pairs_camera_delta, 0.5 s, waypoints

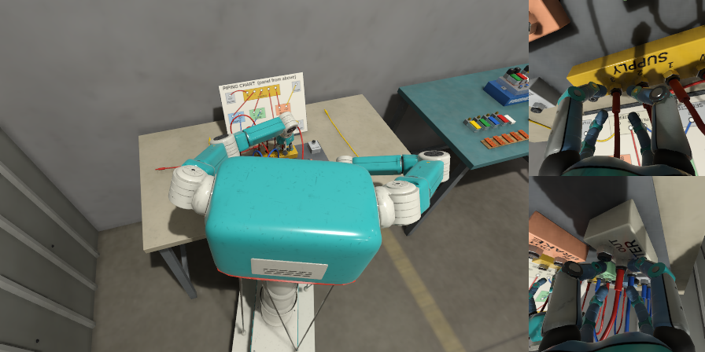R 173 15 1266, -62 23 75, -71 24 -66, 42, tips 0 -27 122, 28 0 124, 0 28 123, -27 0 123. L 89 -149 1390, -2 32 95, -72 65 -23, 41, tips 0 27 123, 27 0 123, 0 -27 123, -33 0 123. Base. Camera 1075, 1 -62 -79

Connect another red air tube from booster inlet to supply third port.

R: position x=+11 y=-1 z=-6 rotation rx=-0.1 ry=+0.3 rz=+0.0 grip=-2 thumb thumb_x=+0 thumb_y=+1 thumb_z=+1 index index_x=-1 index_y=+0 index_z=-1 middle middle_x=+0 middle_y=-1 middle_z=+0 ring ring_x=+0 ring_y=+0 ring_z=+0 | L: position x=+0 y=+6 z=-23 rotation rx=-0.8 ry=+0.4 rz=+0.6 grip=-1 thumb thumb_x=+0 thumb_y=+0 thumb_z=+0 index index_x=-1 index_y=+0 index_z=+0 middle middle_x=+0 middle_y=+0 middle_z=+0 ring ring_x=+5 ring_y=+0 ring_z=+0 | base forward=+0 left=+0 turn_left=+0.0
